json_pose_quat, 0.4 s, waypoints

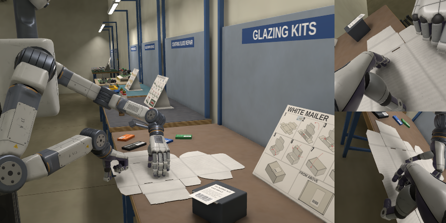R 305 -132 14, 7 5 -100, 76 64 9, 27, tips 16 17 107, 16 76 107, 6 43 74, -10 40 66, -21 39 60. L 463 -119 16, -16 -4 -99, 8 100 -5, 96, tips 16 14 122, 21 -106 124, 6 -103 125, -12 -107 122, -28 -104 102. Base. Camera 92 -1280 480, 35 92 -18, 93 -36 -3
{"right": {"position": [0.305, -0.132, 0.014], "rotation": [0.021, 0.420, 0.906, 0.040], "gripper": 0.027, "thumb": [0.016, 0.017, 0.107], "index": [0.016, 0.076, 0.107], "middle": [0.006, 0.043, 0.074], "ring": [-0.010, 0.040, 0.066], "little": [-0.021, 0.039, 0.060]}, "left": {"position": [0.463, -0.119, 0.016], "rotation": [0.077, -0.042, -0.996, 0.024], "gripper": 0.096, "thumb": [0.016, 0.014, 0.122], "index": [0.021, -0.106, 0.124], "middle": [0.006, -0.103, 0.125], "ring": [-0.012, -0.107, 0.122], "little": [-0.028, -0.104, 0.102]}, "base": [0.000, 0.000, 0.000]}

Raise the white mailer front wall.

{"right": {"position": [0.311, -0.135, 0.013], "rotation": [0.019, 0.420, 0.906, 0.040], "gripper": 0.028, "index": [0.016, 0.077, 0.108], "middle": [0.006, 0.043, 0.075]}, "left": {"position": [0.462, -0.116, -0.006], "rotation": [0.086, -0.041, -0.995, 0.008], "thumb": [0.013, 0.008, 0.123], "middle": [0.000, -0.113, 0.126]}, "base": [0.000, 0.000, -0.001]}
